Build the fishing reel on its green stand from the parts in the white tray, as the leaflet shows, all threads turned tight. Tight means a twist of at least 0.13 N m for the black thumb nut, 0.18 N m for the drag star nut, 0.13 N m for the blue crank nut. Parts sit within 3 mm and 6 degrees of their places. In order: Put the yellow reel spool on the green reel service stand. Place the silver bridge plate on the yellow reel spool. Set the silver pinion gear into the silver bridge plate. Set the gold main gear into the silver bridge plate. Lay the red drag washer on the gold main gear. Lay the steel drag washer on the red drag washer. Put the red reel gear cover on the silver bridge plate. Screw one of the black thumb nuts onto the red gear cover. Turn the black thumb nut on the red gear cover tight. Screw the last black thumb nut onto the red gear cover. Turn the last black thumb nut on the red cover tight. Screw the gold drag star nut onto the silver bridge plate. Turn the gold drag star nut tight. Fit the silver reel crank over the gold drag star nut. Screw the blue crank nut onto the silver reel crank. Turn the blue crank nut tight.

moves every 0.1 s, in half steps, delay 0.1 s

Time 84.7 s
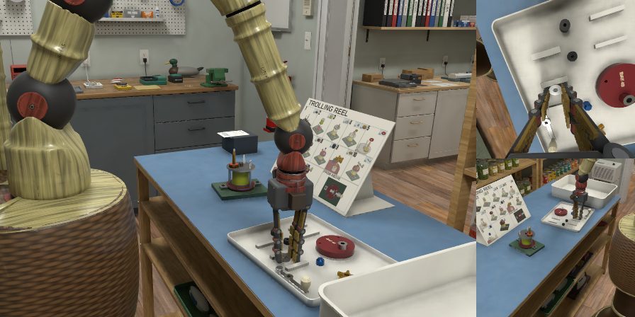C518 R530635486499600500595501530025e478474481

hold
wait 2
R498492502
R496488502
R496486500
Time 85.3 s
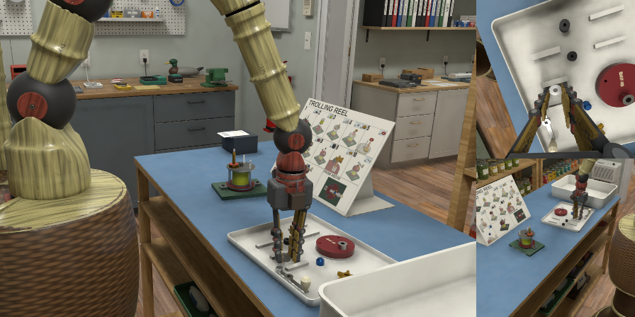C518 R530635486500600500595500530025e478474481

R498486500
R498486500500498500500
R498490504500486500500
R496494510500466500500
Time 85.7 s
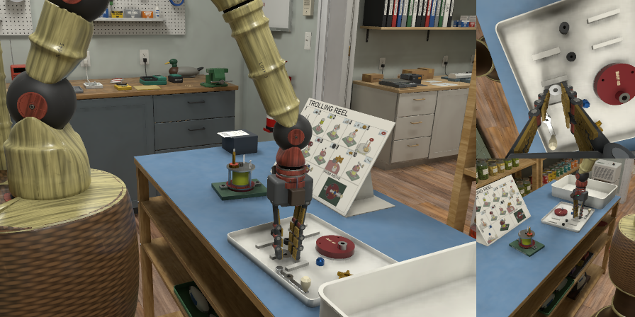C518 R530632486500600500595500530025e477472481

R496496514498438500500
R496496516498414498500
R496496516500402498500
R496496516500396500500
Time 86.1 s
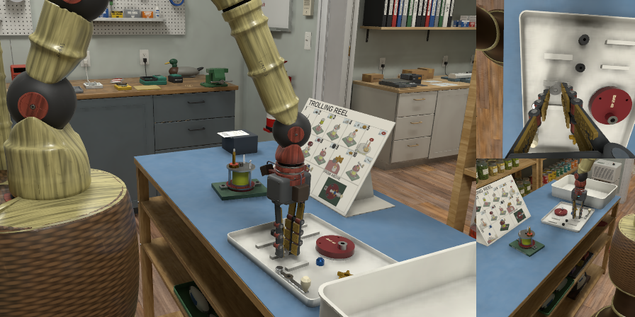C518 R529632488500600500574500568025e476472483

R496498514500394500500
R496498512500396500500
R496498508500402500500
R496496506500412500500
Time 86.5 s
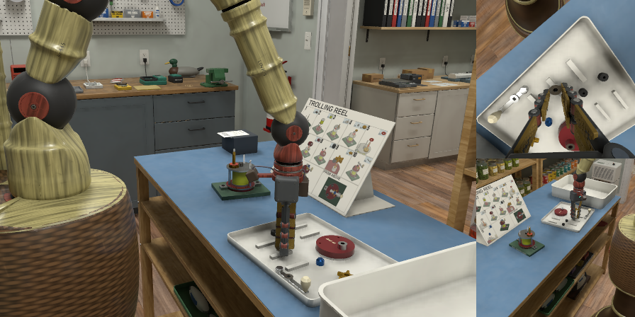C518 R529632491500600500504500600025e476472484

R496498504500432500500
R496498504500452500500
R498500502500472500500
R498498500500486498500
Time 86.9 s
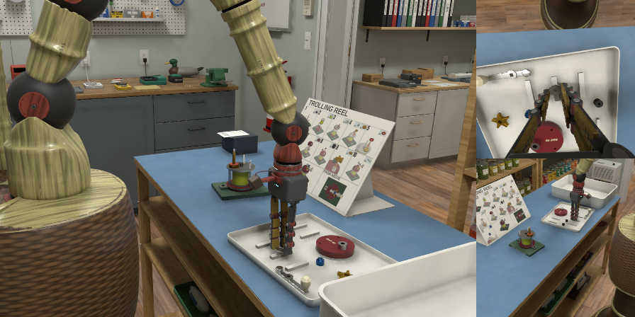C518 R529632492500600500454500589025e476472485

R498498500
hold
R498496500500500500500
hold
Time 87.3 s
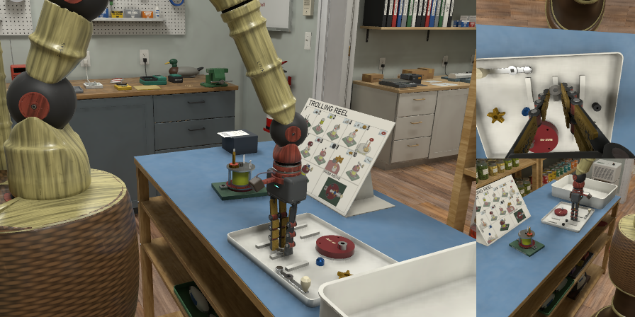C518 R529633492500600500448500585025e476472485

hold
R498498502
R496500502
R496500500
R498500500
R498500500
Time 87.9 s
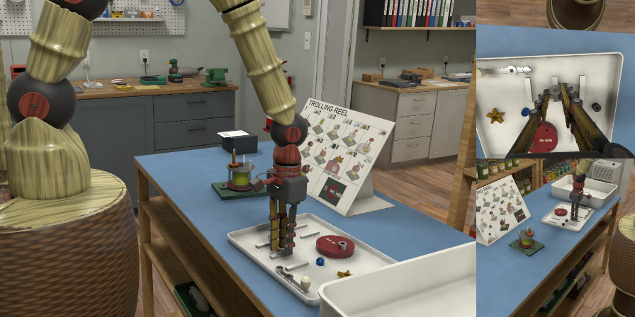C518 R529633492500600500448500585025e476473485

R498502500
hold
hold
R498502500500500500511
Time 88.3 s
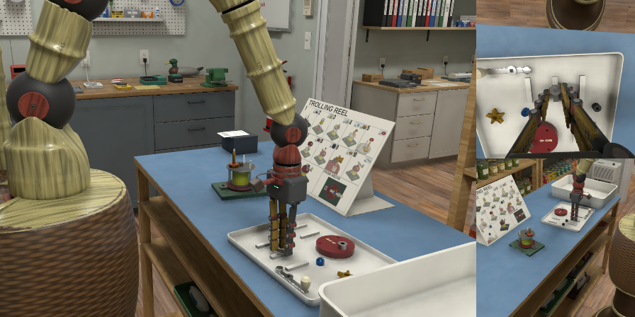C518 R529633492500600501448500585025e476473485

hold
hold
R498500500
hold
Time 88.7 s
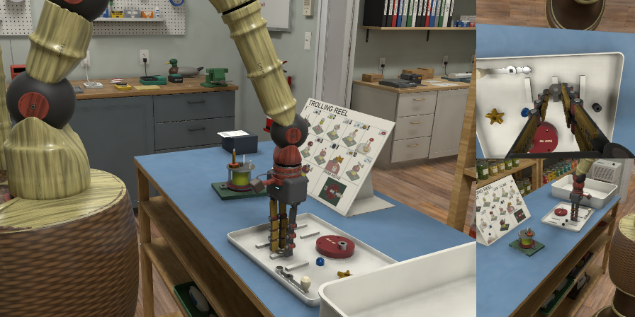C518 R529634492500600501448499585029e477473485

hold
hold
hold
hold
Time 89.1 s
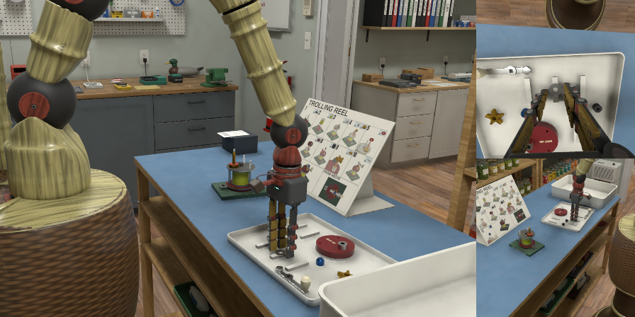C518 R529634492500600501448500585036e477473485

R494498498
R490498494
R490496494
R494496496
hold
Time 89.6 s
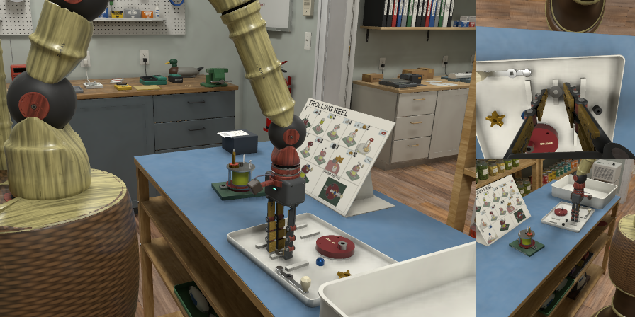C518 R527634491500600501448499585036e476473484

hold
R498496500500498500484
hold
hold
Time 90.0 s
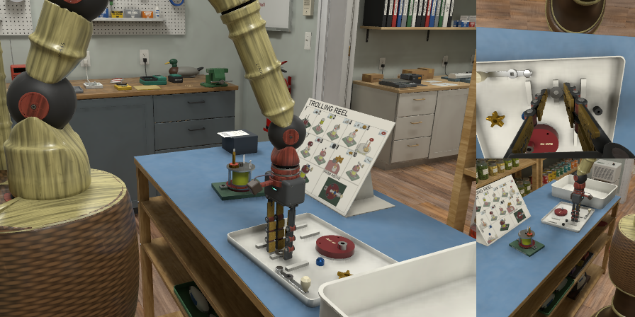C518 R527634491500600501447499585036e476473484

hold
hold
hold
hold
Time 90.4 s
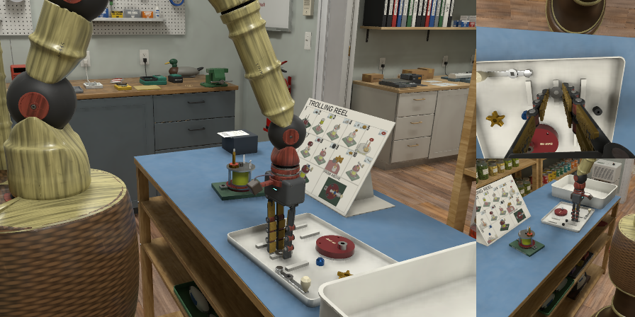C518 R527634491500600501447499585027e476473484

hold
hold
hold
R496472502
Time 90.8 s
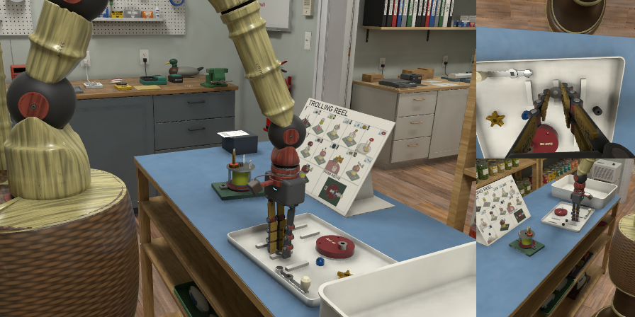C518 R527634491500600501447499585025e476473484

R496446502
R494422510500504500500
R490412524
R485408550500506500500
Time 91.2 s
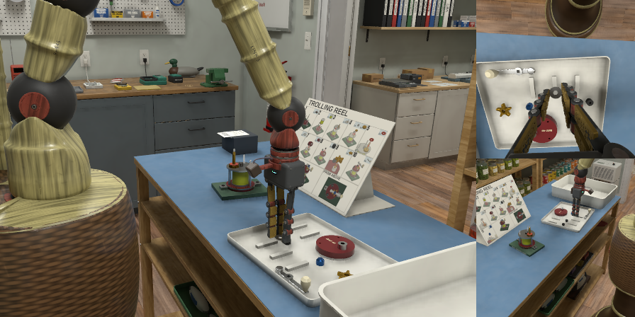C518 R527622493501600501449500586025e470466484

R479412572500506502500
R472424590500506502500
R468436601500506502500
R466448607500506502500
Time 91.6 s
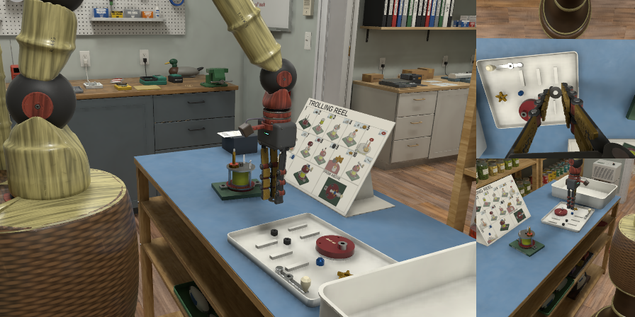C518 R522605509501600500452500588025e457456489

R466456609502506502500
R466464611502506502500
R464470613502506500500
R464474613502508500500
